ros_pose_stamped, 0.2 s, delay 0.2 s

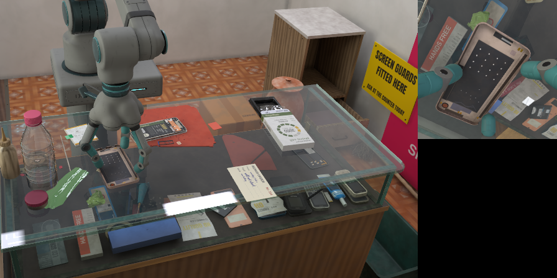R 570 -14 26, 0 0 -100, -10 99 0, 90, tips 0 -47 180, 50 30 179, -49 31 179. Camera 1498 -181 734, -76 32 -57, 35 94 7
pose: {position: {x: 0.5700, y: -0.0138, z: 0.0264}, orientation: {x: 0.052, y: -0.999, z: 0.001, w: 0.001}}
gripper: {position: 0.0895}
thumb: {thumb_x: 0.0000, thumb_y: -0.0473, thumb_z: 0.1798}
index: {index_x: 0.0496, index_y: 0.0304, index_z: 0.1788}
middle: {middle_x: -0.0494, middle_y: 0.0307, middle_z: 0.1788}

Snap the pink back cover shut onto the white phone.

pose: {position: {x: 0.5526, y: 0.0086, z: 0.0606}, orientation: {x: -0.069, y: -0.998, z: 0.001, w: 0.001}}
gripper: {position: 0.0745}
thumb: {thumb_x: 0.0000, thumb_y: -0.0389, thumb_z: 0.1778}
index: {index_x: 0.0487, index_y: 0.0261, index_z: 0.1781}
middle: {middle_x: -0.0481, middle_y: 0.0261, middle_z: 0.1781}
